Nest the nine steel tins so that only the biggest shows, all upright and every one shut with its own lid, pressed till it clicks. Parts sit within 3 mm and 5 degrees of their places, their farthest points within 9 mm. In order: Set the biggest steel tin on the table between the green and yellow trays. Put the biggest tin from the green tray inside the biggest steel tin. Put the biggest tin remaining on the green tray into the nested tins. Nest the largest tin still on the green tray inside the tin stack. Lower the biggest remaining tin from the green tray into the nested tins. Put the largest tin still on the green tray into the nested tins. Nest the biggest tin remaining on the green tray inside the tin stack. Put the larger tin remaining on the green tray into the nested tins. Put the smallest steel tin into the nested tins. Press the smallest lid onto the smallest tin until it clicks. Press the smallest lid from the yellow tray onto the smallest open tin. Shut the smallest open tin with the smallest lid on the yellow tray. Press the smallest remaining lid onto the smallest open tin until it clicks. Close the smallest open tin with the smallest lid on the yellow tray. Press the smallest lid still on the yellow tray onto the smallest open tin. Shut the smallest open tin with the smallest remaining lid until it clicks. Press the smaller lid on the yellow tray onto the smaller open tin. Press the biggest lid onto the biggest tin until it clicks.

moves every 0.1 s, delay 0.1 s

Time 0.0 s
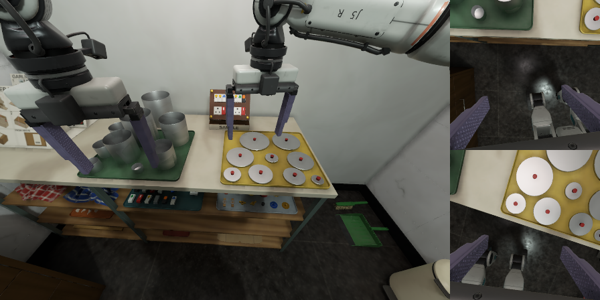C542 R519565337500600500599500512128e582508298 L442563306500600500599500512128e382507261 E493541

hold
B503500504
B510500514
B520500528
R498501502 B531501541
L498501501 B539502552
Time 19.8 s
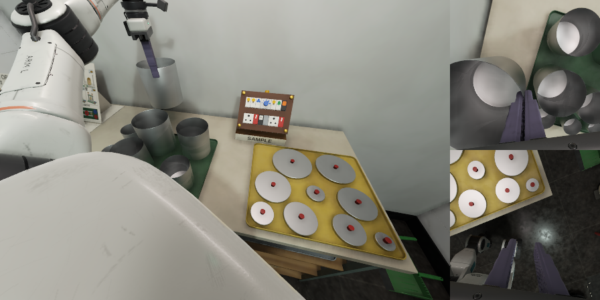C546 R588564251500600500574500433032e610509181 L431556405500600499522499402002e422514335 E542546

L518471484501500500500
L522483478e480496491
L526493471e474499488
L531498465e475502488
L533501463e479504490
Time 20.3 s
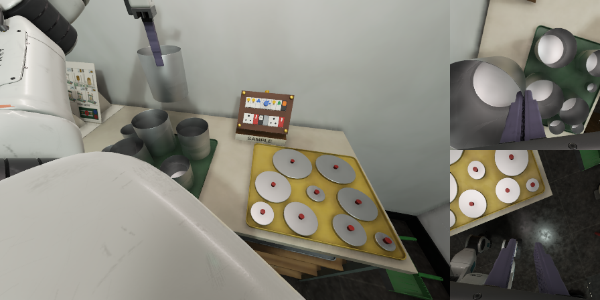C546 R588564251500600500574500433032e610509181 L443545393499600500522500402002e418509332 E542546

L534501462e485503493
L534501462e490502495
L533501462e494501497
L533501462e497500498
L534501463e501497499
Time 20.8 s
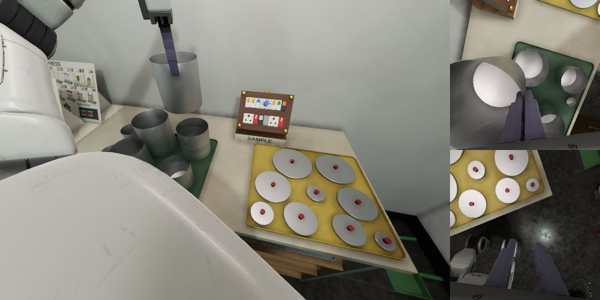C546 R588564252500600500574500433032e610509181 L461545372499600500522500402002e410511328 E542546

L534501463e504495500
L534500462e506492500
L534500462e509489500
L534500462e511487500
L534501462e514485500
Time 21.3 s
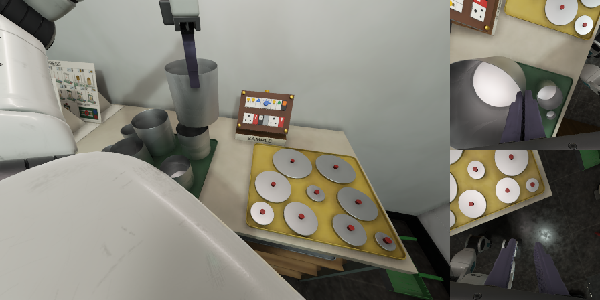C546 R588564251500600500574500433032e610509181 L481546350500600500522500402002e414505328 E542546

L534501462e516484500
L534501463e519483500
L533502464e521483499
L529508468e519486500
L524516473e517491501
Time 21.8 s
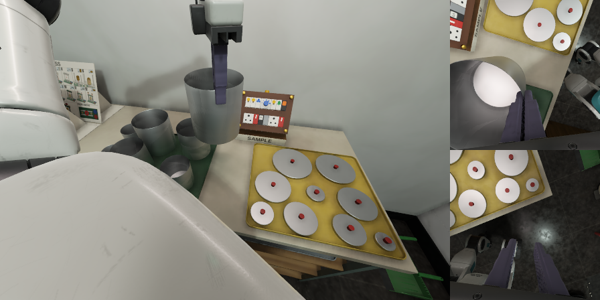C546 R588564251500600500574500433032e610509181 L496547332500600500522500402002e422498328 E542546

L520528478e514497503
L516538482e512503506
L512544487e510507508
L508546491e509509508
L504546495e508510508
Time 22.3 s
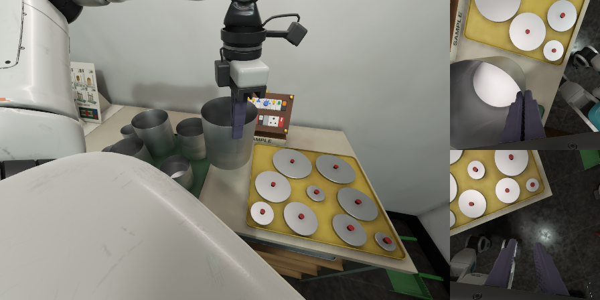C546 R588564252500600500574500433032e610509181 L505566322500600500522500402002e430497330 E542546

L502543498e507510508
L501533499e505509507
L500522499e504506504
L500510500
hold
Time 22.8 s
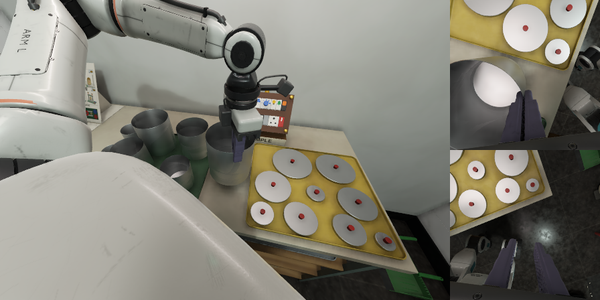C546 R588564251500600500574500433032e610509181 L506585320500600499522499402002e433503334 E542546

hold
L500499500
L500500500
L499505500
L498510500e500508504
L499512500e501511506
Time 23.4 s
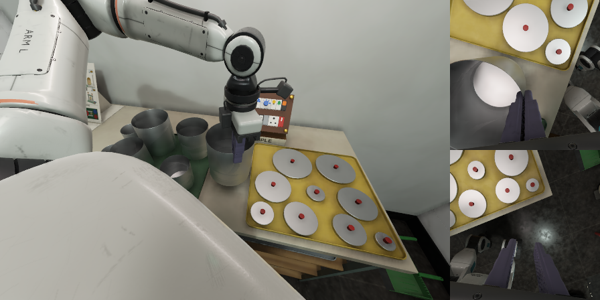C546 R588564252500600500574500433032e610509181 L506587320500600500522500402002e433505335 E542546

L500512501e502510505
L500510501
L500508500500500500528
L500504500
L499503500
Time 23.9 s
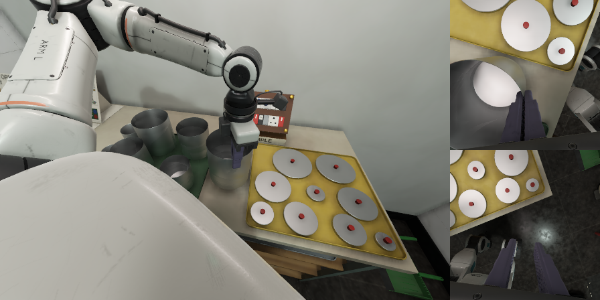C546 R588564252500600500574500433032e610509181 L506592321500600500522500402002e434508337 E542546

L500503500
hold
hold
hold
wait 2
L500489500
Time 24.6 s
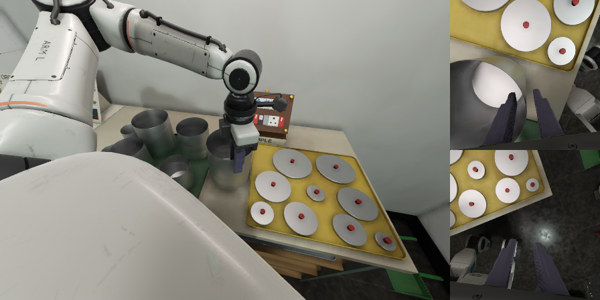C546 R588563252500600500574500433032e610509181 L506593321500600500522500402030e434508337 E542546

L500477500
L500465500
L500459500e495485492
L500464500
L500475499
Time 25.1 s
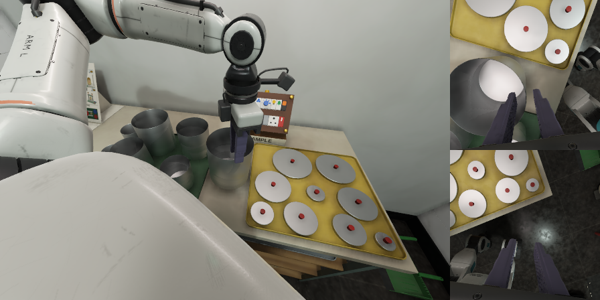C546 R588564252500600500574500433032e610509181 L506577321501600500522500402030e432503334 E542546

L499488500
hold
L500500500
hold
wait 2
B500500504
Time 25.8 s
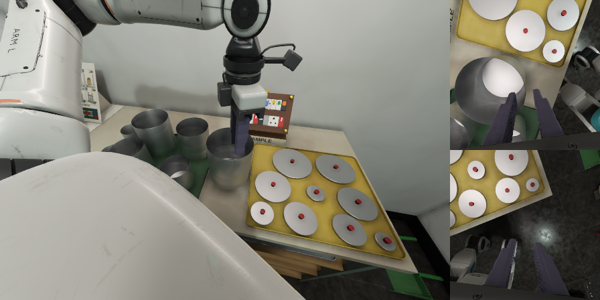C546 R588564252500600500574500433032e610509181 L506572321500600500522500402030e431502333 E542546

B500500514
B500500529
R499500501 L499500501 B500500544
B500500556
B500500564
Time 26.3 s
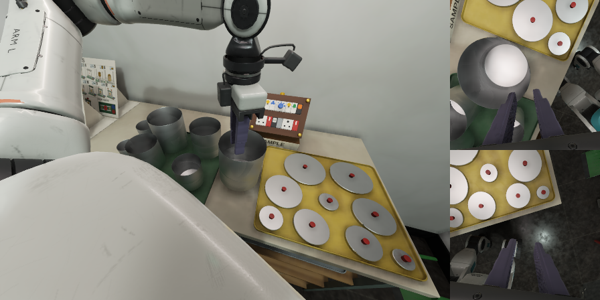C546 R588564252500600500574500433032e609509178 L506572321500600500522500402030e434502334 E542546

R500500501 L499500500 B500500569
B500500569
B500500566
B500500559
B500500549
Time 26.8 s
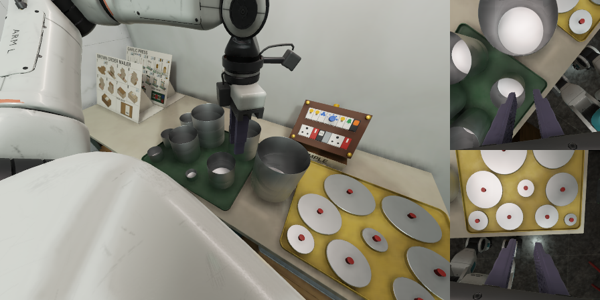C546 R588564252500600500574500433032e610509181 L505572321500600500522499402030e431502333 E542546

R500500499 B500500535
L501500499 B500500520
R501500499
R501500499 L502500500
L501500500
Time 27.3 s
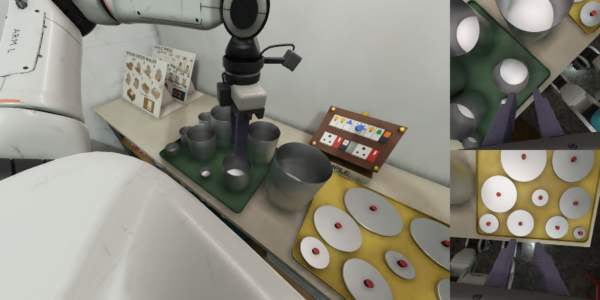C546 R588564252500600500574500433032e610509181 L506572321500600500522500402030e431502333 E542546

hold
hold
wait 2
E486500
E458500
E424500
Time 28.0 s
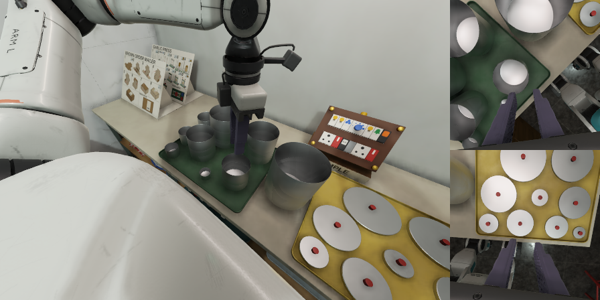C546 R587564254500600500576500435032e612509184 L503572321500600500525500403030e428502331 E540546

E399500
E390500
E401500
E430500
hold
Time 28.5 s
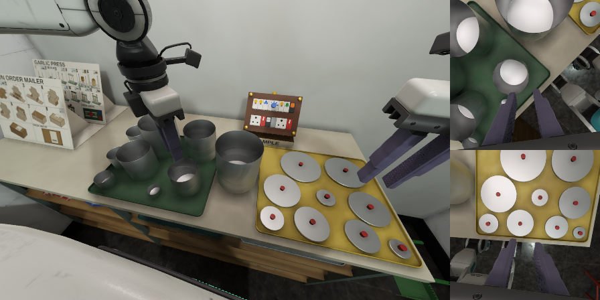C546 R566564293500600500597500477032e620509241 L461572314500600500566500425030e390502289 E513546

hold
hold
hold
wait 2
L499500501500500500540
L494501506500499500540
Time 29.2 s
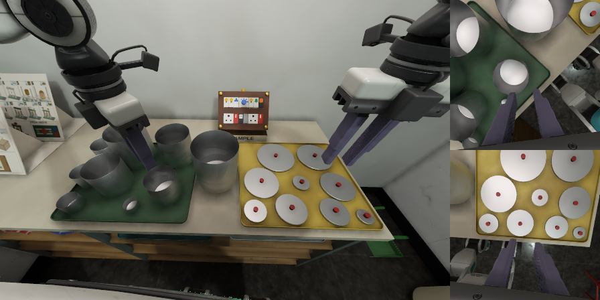C546 R557564301500600500599500490032e617509257 L450572308500600500575500434030e383502274 E506546

L488503514500497500540
L480505523500494500540
L473506530500491501540
L469506535500489501530
L468506536500487500500e497506501
